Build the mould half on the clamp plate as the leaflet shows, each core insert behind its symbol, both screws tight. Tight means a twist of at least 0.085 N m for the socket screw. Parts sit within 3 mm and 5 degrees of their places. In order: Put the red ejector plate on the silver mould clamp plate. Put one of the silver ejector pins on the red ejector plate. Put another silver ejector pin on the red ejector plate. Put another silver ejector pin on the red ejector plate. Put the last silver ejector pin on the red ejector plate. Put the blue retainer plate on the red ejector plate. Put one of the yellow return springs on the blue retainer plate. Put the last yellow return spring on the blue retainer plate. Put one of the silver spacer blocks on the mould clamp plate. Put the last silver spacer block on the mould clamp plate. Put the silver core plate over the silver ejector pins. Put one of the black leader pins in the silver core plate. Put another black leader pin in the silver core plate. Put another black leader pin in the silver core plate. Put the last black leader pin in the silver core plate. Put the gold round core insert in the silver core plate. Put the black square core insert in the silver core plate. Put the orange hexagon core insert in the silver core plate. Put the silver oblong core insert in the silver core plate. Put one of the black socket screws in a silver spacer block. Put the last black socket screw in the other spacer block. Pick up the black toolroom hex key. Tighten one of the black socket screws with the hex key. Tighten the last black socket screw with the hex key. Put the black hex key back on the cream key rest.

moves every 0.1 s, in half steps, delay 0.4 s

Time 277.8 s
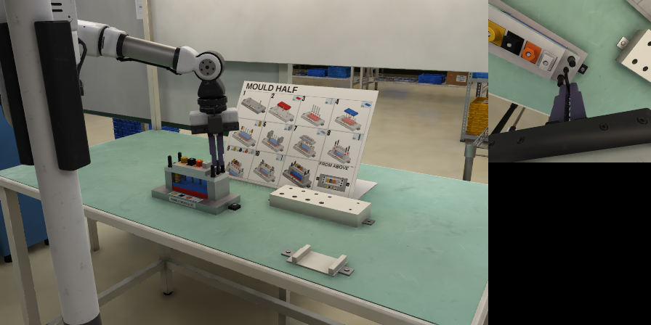C517 R481584516503600496600496492004e390506516

R489502521502616500500
R493502522500616500500
R499502522500616502500
R503502522500618500500
R507502522502618500500
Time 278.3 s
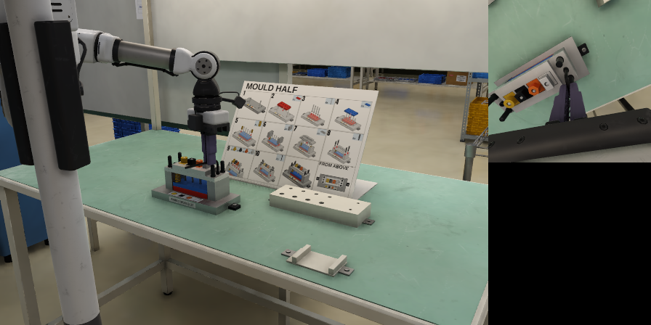C517 R477584518499600494554496416004e388510516

R511502519500616500500
R515502515500616500500
R517502513500616500500
R518502509500616500500
R520502505500616500500
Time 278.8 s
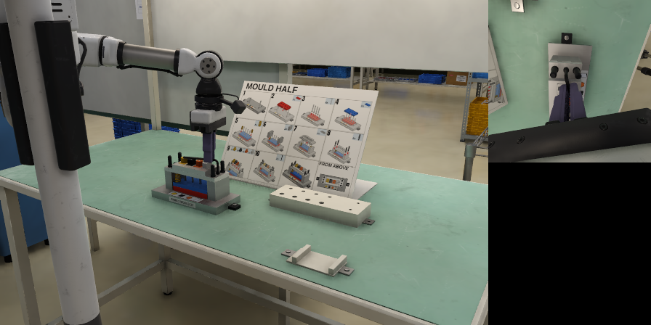C517 R476584523495600497458495409004e390513517

R522502501500618500500
R522502497500618500500
R520502493500616500500e506514504
R517502489500616500500
R515502485498616500500
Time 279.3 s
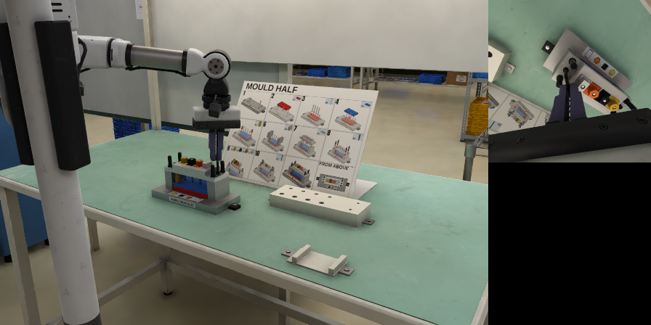C517 R481584527494600502401495486004e395514519

R513502481498614500500
R507502482498600500500
R503500486500578500500
R500496492500544500500
R498490498500512502500
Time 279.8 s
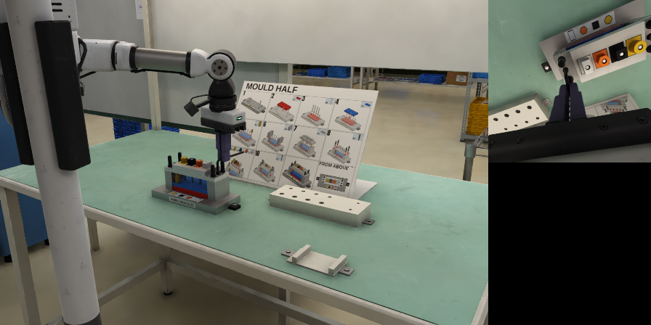C517 R486585524499600505444495583004e397517520

R496486504500474502500
R495486510500440502500
R493492516500408500500
R489498519500388500500
R485500517500378500500e494496498
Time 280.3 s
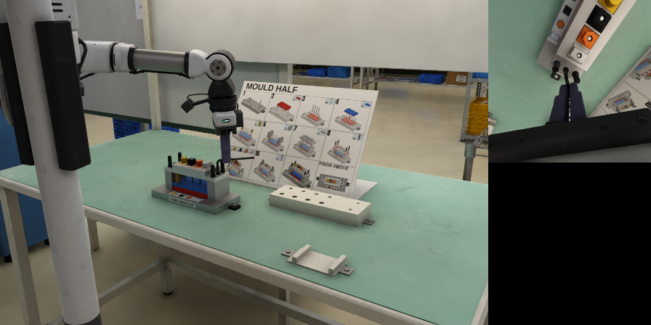C517 R487584522502600504486496599004e396517519

R481500513500374500500e494498498
R478500507500374498500
R478500503500374500500
R478500499500374500500
R478498495500374500500
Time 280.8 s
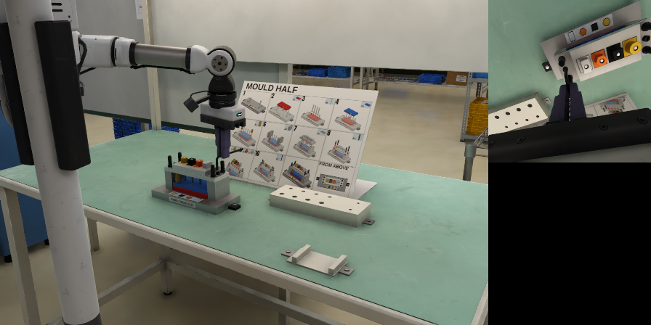C517 R485582525497600505421495561004e396514519

R479500489500374500500
R483500483500374500500
R487500481500374500500
R489500481500374500500
R495500478500376500500
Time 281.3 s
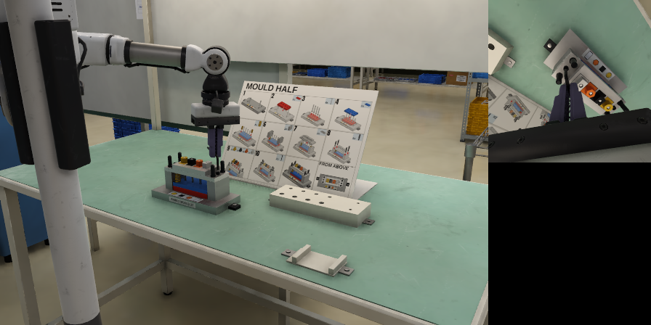C517 R479582526494600501409495458004e393512518

R501500476500376500500e492488494
R507500478500374500500e496488496
R511500479500374500500
R513500483500374500500
R517500483500374500500
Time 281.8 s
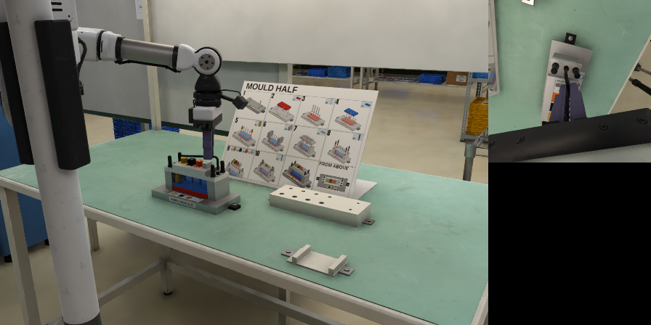C517 R476582521497600495505496400004e389508516

R521500489500374500500
R524500493500374500500
R524500499500374500500
R522500503500376500500
R518498507500392500500e518482499
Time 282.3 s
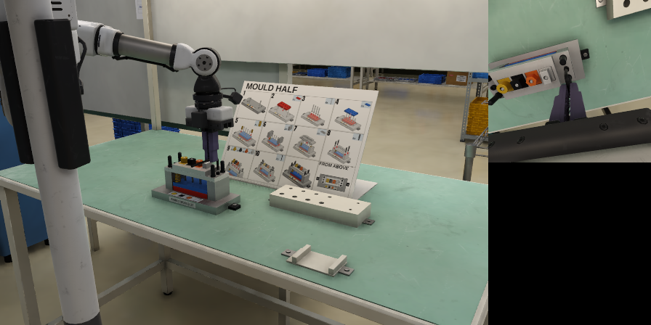C517 R479582517501600495586497449004e390504515

R512498507500416500500e506514506
R508500506500452500500e496526508
R502500504500480500500e498520506
hold
hold
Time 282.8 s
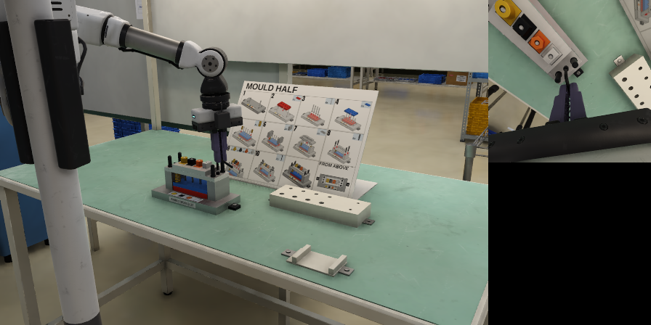C517 R484582516504600499584497555004e395498515

hold
R500506500500500500504
R500510500
R500508500500502500500
R500506500
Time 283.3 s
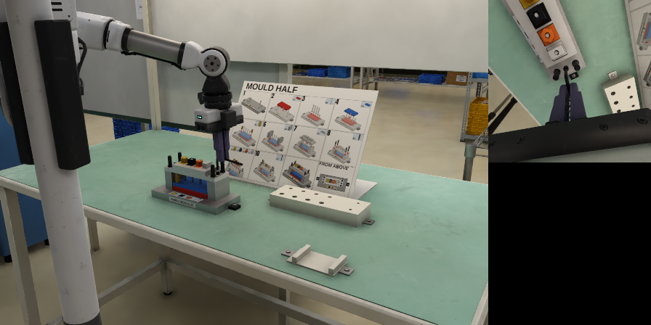C517 R485582517504600500575497566004e395501516

R500504500
R500506500
R500506500
R500508500
hold
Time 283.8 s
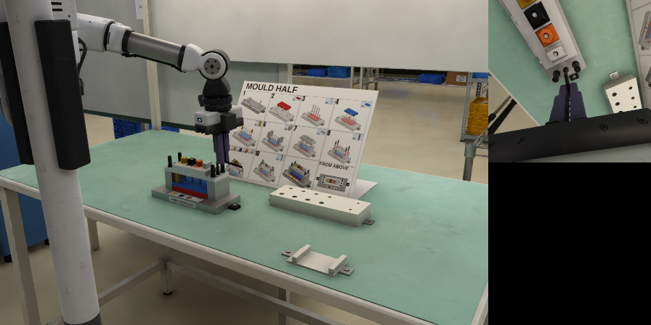C517 R485584517504600500575497566004e395501516

hold
R494502498500526500500
R490502497500556500500
R484502495500586500500
R480502495500604500500
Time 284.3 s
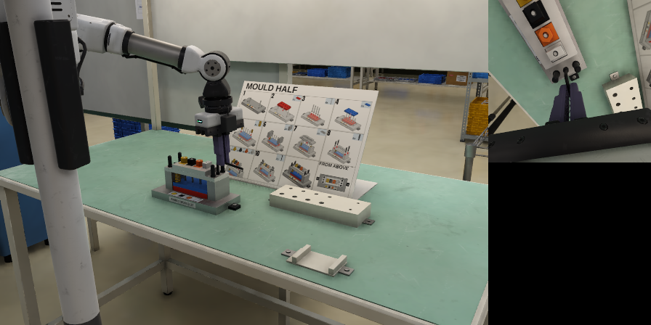C517 R485585517504600500575497566004e396502516

R478502499500616500500
R476502503500618500500
R478502509502618502500
R481502513502618500500
R483502517500618500500
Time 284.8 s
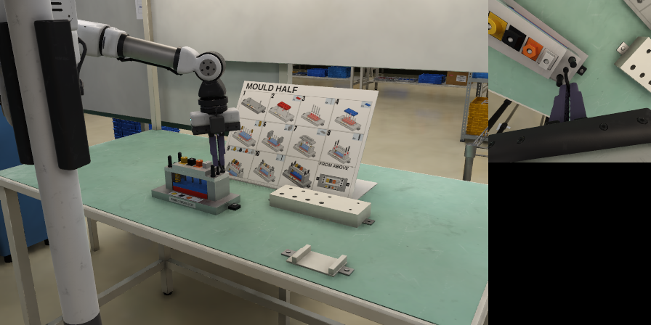C517 R481585515504600497600496500004e391505516

R485502519500618500500
R491502520502618500500
R495502522502618500500
R499502522500618500500
R503502524500618500500
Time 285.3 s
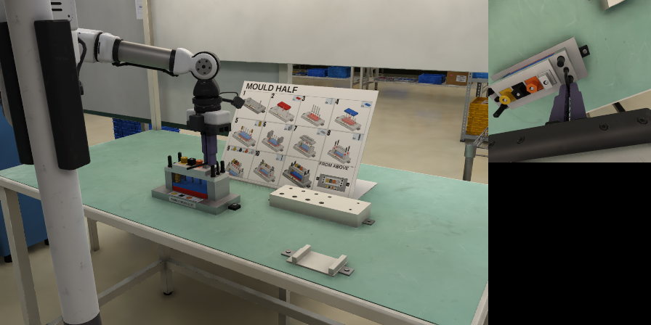C517 R477585518499600494553496415004e389510516

R507502522500618500500
R511502519500618500500e514518507
R515502515500620500500
R517502513500618500500
R520502509500618500500
